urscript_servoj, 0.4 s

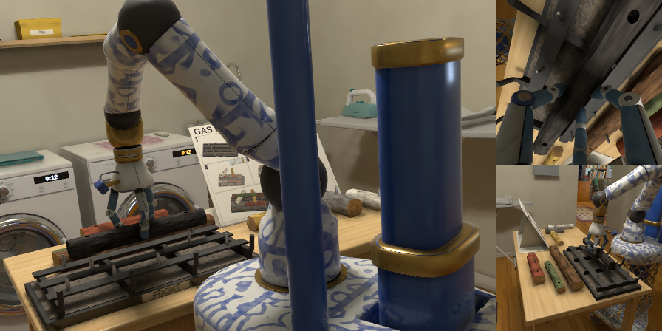R joints -59 35 -69 116 39 58 -11, 453 35 110, 0 0 -100, 95 -33 0, 40, tips 0 -32 147, 21 15 145, -21 15 145. Torso joints 482. Base. Camera -459 715 452, 64 -74 -20, -77 -64 -9
servoj([-1.0382, 0.6068, -1.2117, 2.0197, 0.6825, 1.0076, -0.1849])
rq_move(183)
set_thumb([0.000, -0.032, 0.147])
set_index([0.021, 0.015, 0.145])
set_middle([-0.021, 0.015, 0.145])
set_torso([0.482])
set_base([0.000, 0.000, 0.0000])

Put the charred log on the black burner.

servoj([-1.0240, 0.6124, -1.1927, 2.0261, 0.6909, 1.0000, -0.2006])
rq_move(210)
set_thumb([0.000, -0.022, 0.144])
set_index([0.016, 0.009, 0.142])
set_middle([-0.017, 0.009, 0.143])
